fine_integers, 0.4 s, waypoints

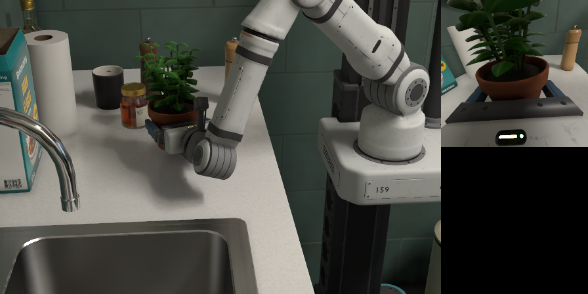R 90 -500 83, -93 -36 -6, -36 93 -2, 101. Camera 1433 -475 703, -89 5 -46, 6 100 -1
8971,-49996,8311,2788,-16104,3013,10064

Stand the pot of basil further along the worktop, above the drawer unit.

3754,-44297,7897,754,-16243,1113,9268
